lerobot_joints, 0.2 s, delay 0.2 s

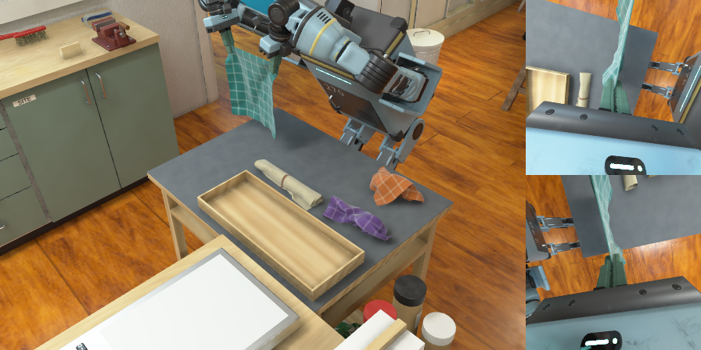R joints 157 46 -82 90 130 -104 -32, 462 -210 1157, -1 35 -94, 100 0 -1, 2. L joints 154 17 -76 80 -57 100 -16, 460 7 1159, -1 -27 -96, -100 1 1, 2. Torso joints 307. Base. Camera 1408 1126 1890, -48 -62 -62, -76 65 -6
{"right_j1.pos": 157.4, "right_j2.pos": 46.1, "right_j3.pos": -82.4, "right_j4.pos": 90.2, "right_j5.pos": 129.6, "right_j6.pos": -104.0, "right_j7.pos": -31.9, "right_grip.pos": 2, "left_j1.pos": 154.5, "left_j2.pos": 16.5, "left_j3.pos": -76.5, "left_j4.pos": 79.7, "left_j5.pos": -57.0, "left_j6.pos": 100.0, "left_j7.pos": -15.7, "left_grip.pos": 2, "t1.pos": 307.4, "forward.pos": 0.0, "left.pos": 0.0, "turn_left.pos": 0.0}

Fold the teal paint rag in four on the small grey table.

{"right_j1.pos": 157.5, "right_j2.pos": 46.0, "right_j3.pos": -82.4, "right_j4.pos": 90.2, "right_j5.pos": 129.6, "right_j6.pos": -104.0, "right_j7.pos": -31.8, "right_grip.pos": 4, "left_j1.pos": 154.4, "left_j2.pos": 16.6, "left_j3.pos": -76.4, "left_j4.pos": 79.8, "left_j5.pos": -57.0, "left_j6.pos": 100.0, "left_j7.pos": -15.7, "left_grip.pos": 4, "t1.pos": 307.4, "forward.pos": 0.1, "left.pos": 1.2, "turn_left.pos": 0.0}
